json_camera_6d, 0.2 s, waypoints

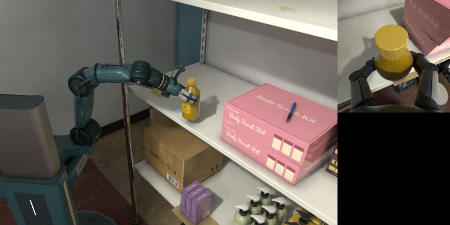R 87 -65 1092, 80 30 51, 33 50 -80, 58, tips 0 -37 122, 10 34 123, -10 37 123. Camera 1174, 0 -85 -53
{"arm": {"position": [0.087, -0.065, 1.092], "rotation": [0.500, -0.811, -0.305, 0.325, 0.502, -0.802], "gripper": 0.058, "thumb": [0.000, -0.037, 0.122], "index": [0.010, 0.034, 0.123], "middle": [-0.010, 0.037, 0.123]}}

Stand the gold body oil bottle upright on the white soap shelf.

{"arm": {"position": [0.109, -0.084, 1.124], "rotation": [0.508, -0.807, -0.302, 0.325, 0.504, -0.800], "gripper": 0.043, "thumb": [0.000, -0.008, 0.116], "index": [0.010, 0.010, 0.118], "middle": [-0.010, 0.009, 0.117]}}
